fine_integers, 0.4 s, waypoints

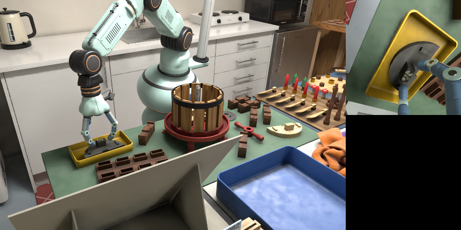R 303 -531 52, 12 0 -99, 99 -1 12, 104, tips 0 -112 126, 30 17 147, -30 17 147. Base. Camera 1138 -778 576, -74 48 -47, 54 84 -1
30333,-53079,5190,21667,21541,1328,10395,0,-11154,12635,2954,1668,14667,-2990,1713,14722,0,0,0

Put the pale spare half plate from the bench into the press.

31251,-51160,14378,20763,22558,1362,10409,0,-11091,12676,2979,1665,14652,-2935,1668,14690,-5,8,0
